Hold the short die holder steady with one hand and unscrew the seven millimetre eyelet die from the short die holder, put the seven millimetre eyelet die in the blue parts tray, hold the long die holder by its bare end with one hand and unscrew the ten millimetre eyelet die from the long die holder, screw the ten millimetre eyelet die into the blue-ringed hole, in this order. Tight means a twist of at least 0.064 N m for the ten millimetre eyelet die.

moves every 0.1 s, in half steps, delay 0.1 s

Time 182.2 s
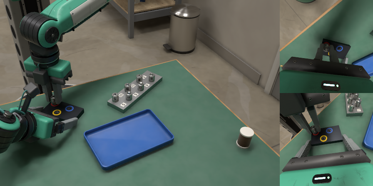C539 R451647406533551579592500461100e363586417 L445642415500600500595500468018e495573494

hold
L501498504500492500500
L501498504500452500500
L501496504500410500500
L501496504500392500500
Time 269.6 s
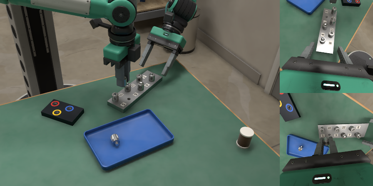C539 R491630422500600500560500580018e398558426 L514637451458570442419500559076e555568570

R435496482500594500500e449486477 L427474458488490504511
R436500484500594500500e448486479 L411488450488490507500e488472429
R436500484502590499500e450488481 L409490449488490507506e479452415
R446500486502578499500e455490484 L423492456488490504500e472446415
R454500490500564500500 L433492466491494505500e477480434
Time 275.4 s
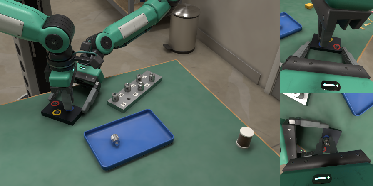C539 R457643412500600500490500400018e369555417 L454645413465543417408500539100e528614535

R498502501500614500500
R497502502500614500500e510492503
R497502502502616499500
R497502502502616499500
R497502502500614500500e511488504
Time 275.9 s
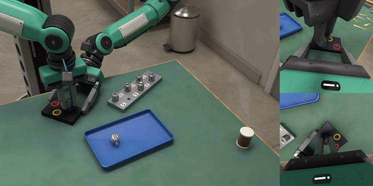C539 R457643412500600500409500459018e370553417 L454645413465542417408500539100e528614535

R497502502500614500500
R498502504502614499500
R498502504502614499500
R498502504502614499500
R498502504502614499500e514488505
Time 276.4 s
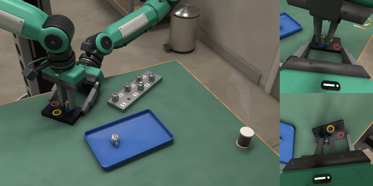C539 R457643412500600500418500558018e371549418 L454645413465543417408500539100e528614535

R498502504502600499500
R498500504502580499500
R498498504500546500500
R498494504
hold
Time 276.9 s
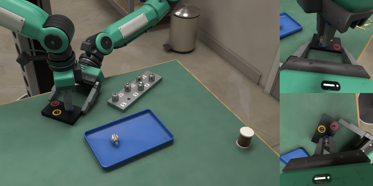C539 R457643412500600500474500597018e373545419 L454645413465543417408500539100e528614535

R498492504500500500500
hold
hold
R500494503500500500510
R500494503500500500509
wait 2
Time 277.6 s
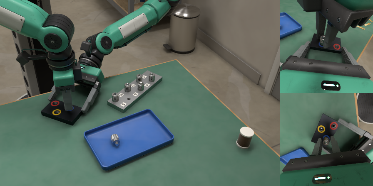C539 R456643412500600500474500597027e373545419 L454645413464543417408500539100e528614535

R500498500500492500500
R500498503500454500500
R500498503500412500500
R500500503500390500500
R498500501500386500500e499520496
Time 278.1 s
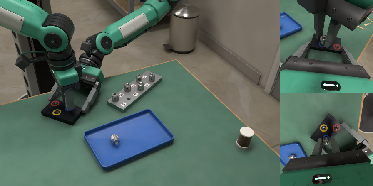C539 R456643412500600500444500583027e372547419 L454645413464543417408500539100e528614535

R498498501498386501500
R500498503499386498500
R500500503499386498500
R498500501500386500500e500518497
R501500502498386501500
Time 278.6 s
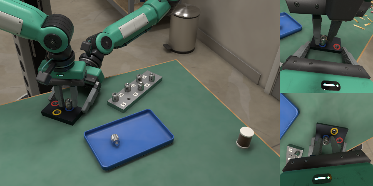C539 R456643412501600500400501494027e370551418 L454645413464543417408500539100e528614535

R501498502500386500500
R500498503500386500500e499512498
R498498501499388498500
R500500503499386498500
R500500503500386500500
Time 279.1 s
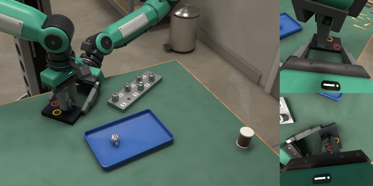C539 R457643412500600500456500410027e369554417 L454645413465543417408500539100e528614535

R500500503498386501500e504514499
R500498500500388500500
R500498503500400500500
R498498501500420500500
R500498503500452500500e506502501
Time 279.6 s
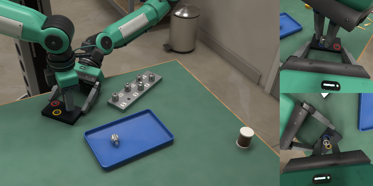C539 R457643412500600500552500415027e368558417 L454645413465543417408500539100e528614535

hold
hold
R500498503499500498473
hold
hold
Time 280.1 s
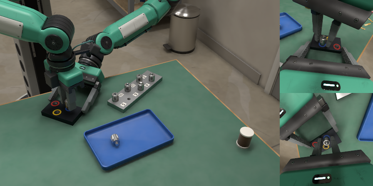C539 R457643412501600500569499428018e368557416 L454645413465543417408500539100e528614535

hold
R500498503500508500500
R500498503501546502500
R500498503500588500500
R500498503500610500500
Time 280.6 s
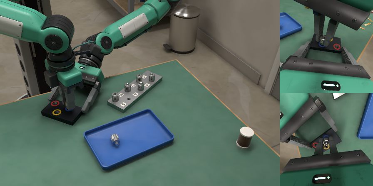C539 R457643412500600500558500419018e368557417 L454645413465543417408500539100e528614535

R500498503500614500500e510492503
R498498501500614500500
R498498501500614500500
R498498501500614500500e510492503
R500498503500612500500
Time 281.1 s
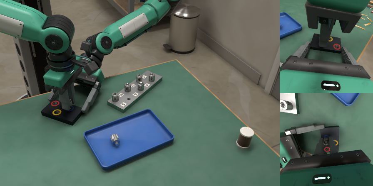C539 R457643412500600500451500413018e369554417 L454645413464543417408500539100e528614535

R500498503500612500500
R500498503502614499500e510492503
R498498501502614499500
R498498501500614500500
R498498501500614500500e511488504
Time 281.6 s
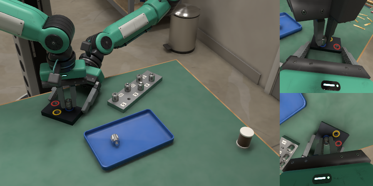C539 R457643412500600500400500498018e371551418 L454645413464543417408500539100e528614535

R498498501500614500500
R498498501500614500500
R498498501502612499500
R498498501502602499500e512486506
R500498503500586500500
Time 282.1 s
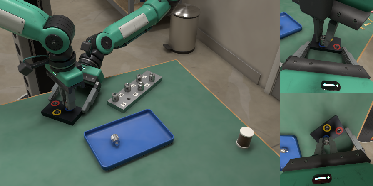C539 R457644412500600500440500580018e372548419 L454645413464543417408500539100e528614535

R500498503500552500500
hold
R498498501500502500500
hold
R498498501500500500510
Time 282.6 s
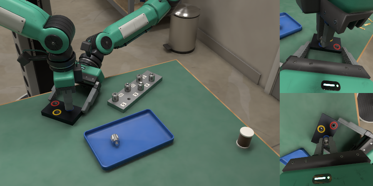C539 R457644412500600500477500597018e373545420 L454645413464543417408500539100e528614535

hold
hold
R500498503
R500498503500492500500
R500498503500454500500
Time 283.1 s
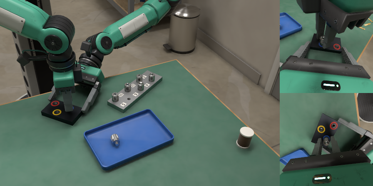C539 R457644412500600500474500597028e373546419 L454645413465543417408500539100e528614535

R500498503500412500500
R500498503499390498500
R500498503499386498500
R498498501498386501500
R498500501498386501500e500516497
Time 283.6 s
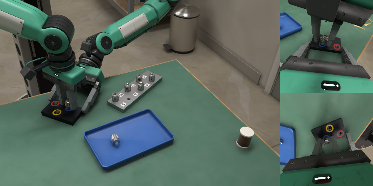C539 R457643412500600500411500547028e371549418 L454645413465543417408500539100e528614535

R500498503500386500500
R500496503500388500500
R498498501499388498500
R500500503499386498500e499512498
R500498503500386500500
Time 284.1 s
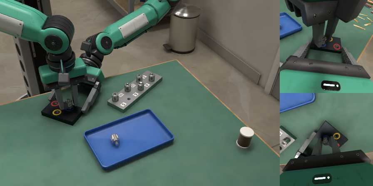C539 R457644412500600500421500438028e369554417 L454645413465543417408500539100e528614535

R500498503498386501500
R498498501500386500500
R500498503500386500500
R498498501500386500500e502512499
R500498503499388498500
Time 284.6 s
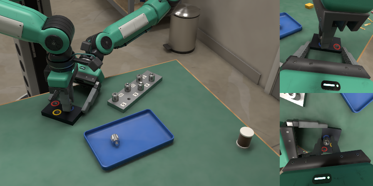C539 R457644412500600500504500400028e368556417 L454645413465543417408500539100e528614535

R500498503499400498500
R498500501500416500500
R501498502500450500500
R501498502500482500500
hold
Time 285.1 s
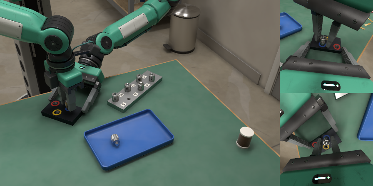C539 R457644412501600500568500427028e367559416 L454645413465543417408500539100e528614535

R500498503500500500472
Re508498501
hold
hold
R498498504500508500500
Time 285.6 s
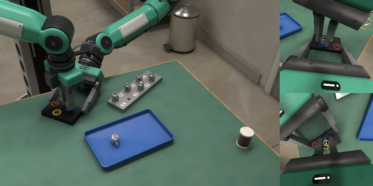C539 R457644412500600500569500427018e368558416 L454645413465543417408500539100e528614535

R498498504500548500500
R500498503500590500500
R500498503500610500500e510492503
R500498503500614500500
R500498503500612500500
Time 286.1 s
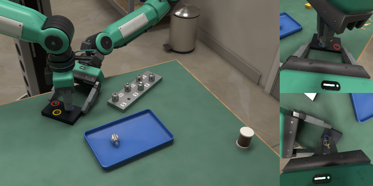C539 R457644412500600500510500401018e368557417 L454645413465543417408500539100e528614535

R500498503500612500500
R500498503500614500500e508488504
R498498501502614499500
R498498501500614500500
R498498501500614500500
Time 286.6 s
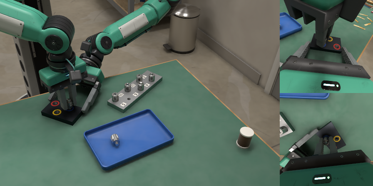C539 R457644412500600500414500450018e370553417 L454645413465543417408500539100e528614535

R498498501502614499500e512490503
R498498501502614499500
R498498501500614500500
R498498501500614500500
R498498501502614499500
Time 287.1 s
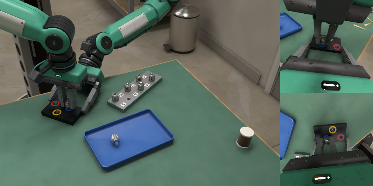C539 R457644412500600500413500550018e371550418 L454645413465543417408500539100e528614535

R498498501502610499500e512484506
R498498501500602500500
R498498501500586500500
R497498502500552500500
hold
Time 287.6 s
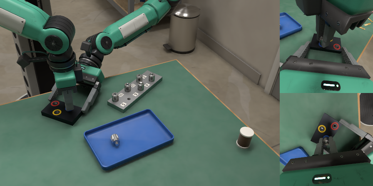C539 R457644412500600500474500597018e373546419 L454645413464543417408500539100e528614535

hold
hold
R497498502500500500510
R498498501500500500509
R500498503500498500500
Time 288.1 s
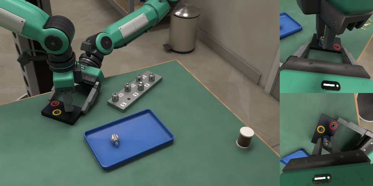C539 R457644412500600500478500598028e373546419 L454645413465543417408500539100e528614535

hold
R500498503500474500500
R498498501500430500500
R498498501500398500500
R500498503498388501500
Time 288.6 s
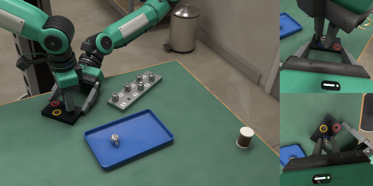C539 R456644412500600501439500579027e372548419 L454645413465543417408500539100e528614535

R501496502497386500500
R500498503500386500500
R498498501500386500500e498516497
R498498501500386500500
R500498503500386500500
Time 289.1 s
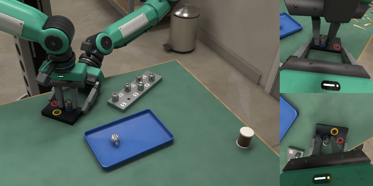C539 R457644412500600500400500497027e370552418 L454645413465543417408500539100e528614535

R500498503499386498500
R500498503499388498500e502510499
R500498503500388500500
R501498502500386500500
R498498501500386500500
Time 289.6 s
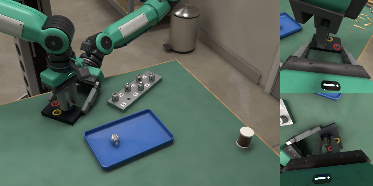C539 R457644412500600500462500407027e369555417 L454645413465543417408500539100e528614535

R498498501499386498500
R500498503499386498500e502510499
R500498503498392501500
R500498503498402501500
R500498503500430500500
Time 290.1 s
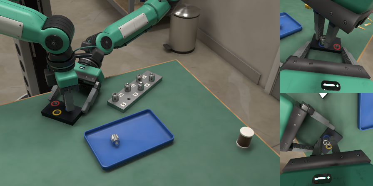C539 R457644412500600500557500418027e368558416 L454645413465543417408500539100e528614535

R500498503500466500500
hold
hold
R498498501500500500473
hold
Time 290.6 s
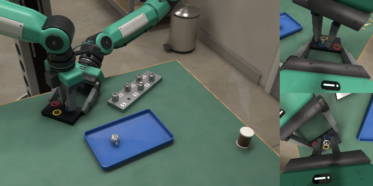C539 R457644412500600500569500428018e368558416 L454645413465543417408500539100e528614535

hold
hold
R500498503500526500500
R500498503500570500500e507494502
R500498503500602500500
R500498503500612500500
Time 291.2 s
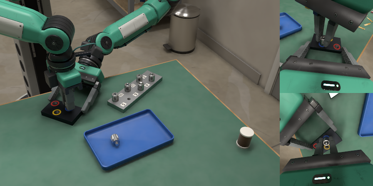C539 R457644412500600500541500409018e368557417 L454645413464543417408500539100e528614535

R500498503500612500500e507492502
R498498501500612500500
R500498503500614500500
R500498503500614500500
R500498503500614500500e510492503
